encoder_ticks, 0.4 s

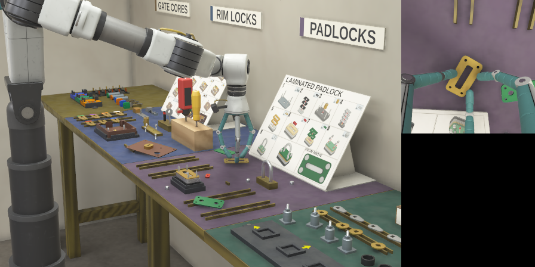R joints 68 11 -90 68 71 -78 -12, 641 2 17, 0 0 -100, 33 94 0, 38, tips 0 -29 199, 18 14 199, -19 14 198. Torso joints 497. Base. Camera -129 -1791 628, 33 91 -26, 94 -34 -1
2821,2171,1027,2819,2857,1157,1912,38,0,-29,199,18,14,199,-19,14,198,497,0,0,2048

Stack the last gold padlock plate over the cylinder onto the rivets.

2829,2276,1035,3003,2848,1120,2117,23,0,-22,198,16,9,197,-17,9,197,497,0,0,2048
